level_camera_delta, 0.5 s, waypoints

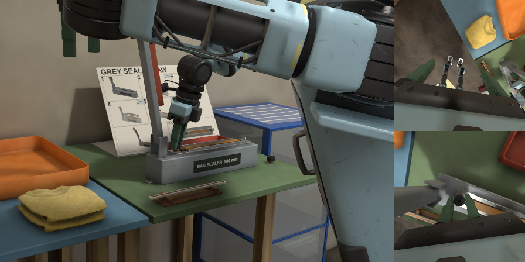R -42 342 1294, -20 98 6, 33 1 94, 28. L -202 64 883, 0 100 0, 13 0 99, 110. Base. Camera 441, 1 23 97, 100 -4 0

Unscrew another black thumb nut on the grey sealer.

R500498501500457501490 L500497500500500500500
